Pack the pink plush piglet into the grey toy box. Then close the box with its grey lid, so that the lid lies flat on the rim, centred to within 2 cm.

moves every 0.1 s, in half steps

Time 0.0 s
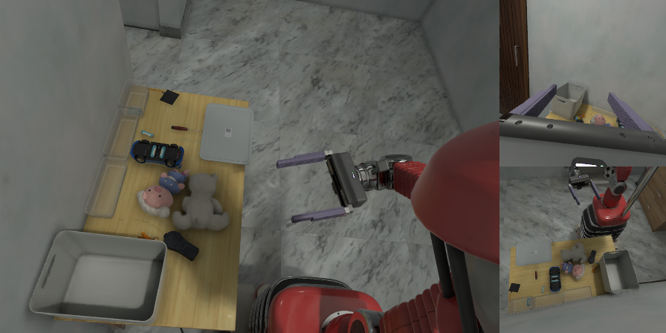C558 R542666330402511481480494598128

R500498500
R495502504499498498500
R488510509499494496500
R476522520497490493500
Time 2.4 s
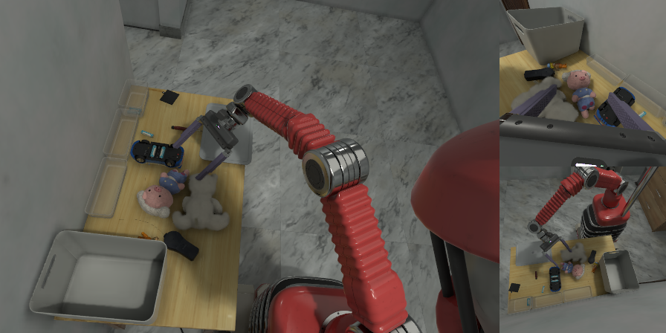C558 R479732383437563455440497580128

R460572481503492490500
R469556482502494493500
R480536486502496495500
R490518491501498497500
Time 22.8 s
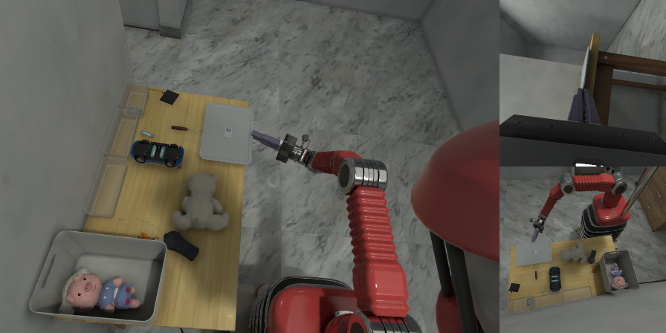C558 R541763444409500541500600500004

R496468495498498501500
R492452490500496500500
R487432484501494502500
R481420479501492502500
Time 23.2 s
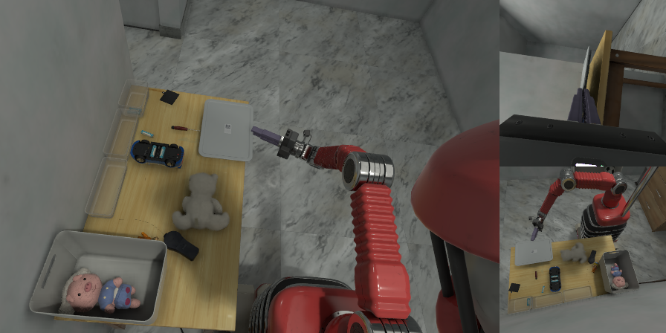C558 R539753442408500539500600500004

R479418478501492502500
R481426479501492502500
R487446484501494502500
R492464490
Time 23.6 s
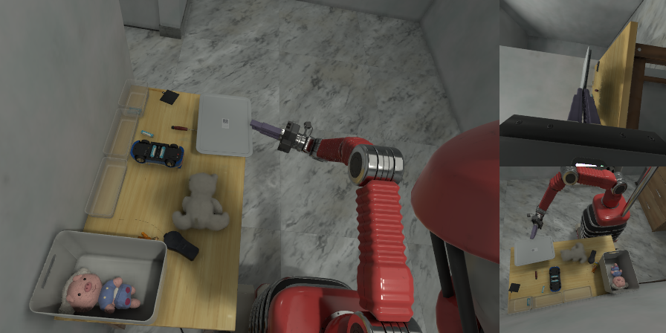C558 R536740438406500535500600500004

R496480495500498500500
hold
hold
hold
hold
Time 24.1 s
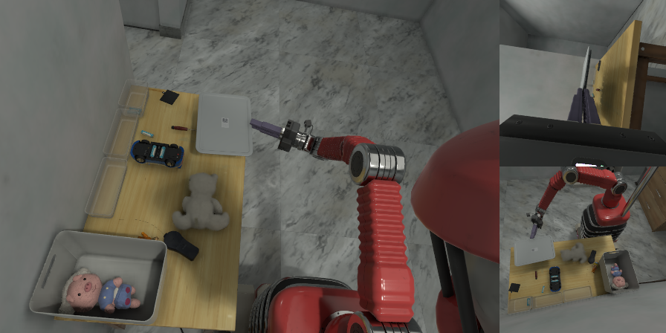C558 R536739438406501534501600500004

R492492490501496502500
R483484479501494502500
R468472461499488503500
R454460447499482503500
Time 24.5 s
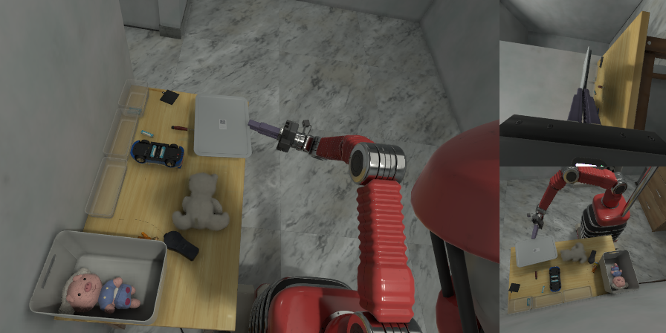C558 R533737435405500531500600500004

R440450433501476502500
R433444423501472502500
R431442417500470500500
R431442417500470500500
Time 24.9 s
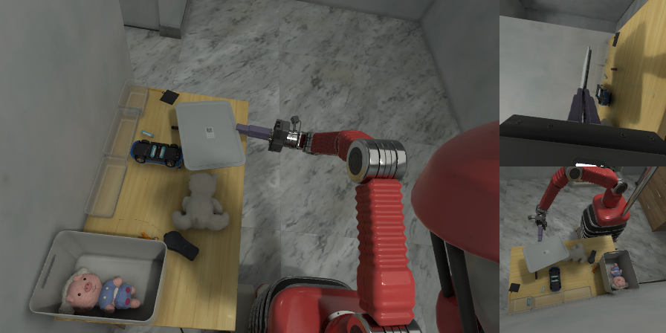C558 R519726419401500512500600500004

R432440419501470502500
R431442417501472502500
R431446417501472502500
R431454415498470501500
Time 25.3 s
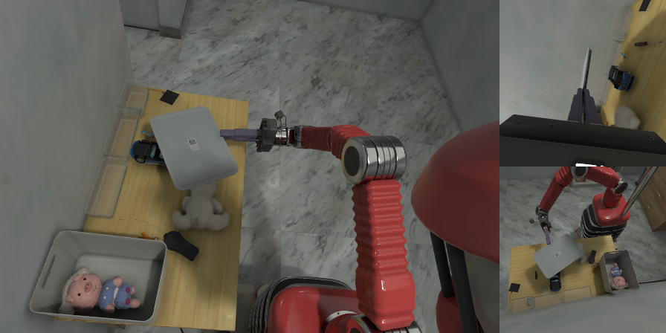C558 R505715402400500491500600500004

R430466414498468501500
R427476412501468502500
R426486411501468502500
R426492409499468503500
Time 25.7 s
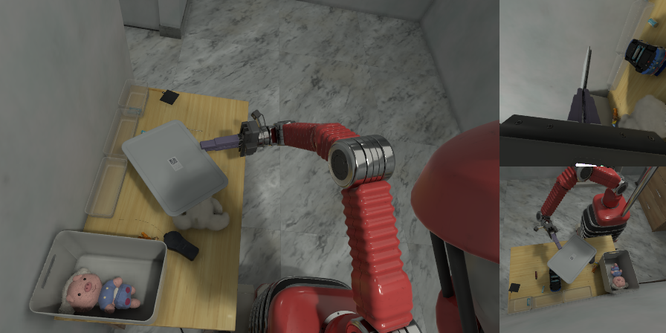C558 R490710383405500469500600500004

R428494408498468501500
R428496408500468500500
R428496408500468500500
R428496410499468503500
